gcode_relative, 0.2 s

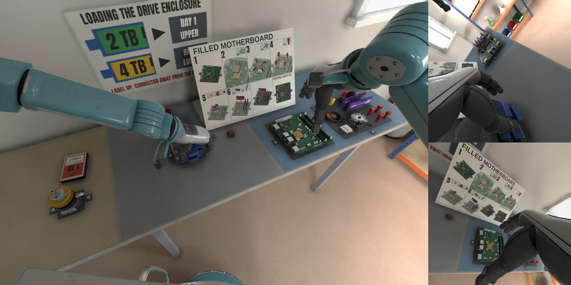R 489 -180 271, 0 0 -100, 100 0 0, 96, tips 15 -12 123, 21 106 124, 4 106 125. L 471 95 91, 14 8 -99, -49 87 0, 63, tips 15 -8 124, 21 -82 126, 4 -91 126. Base. Head 6 52. Camera 130 7 576, 62 6 -78, 10 -100 0

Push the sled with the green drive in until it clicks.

T2 G91 G1 X-20.2 Y1.3 Z-0.6 A1.6 B-3.0 C-0.6 S60.9
T2 M100 (middle) 0.0 2.5 0.0
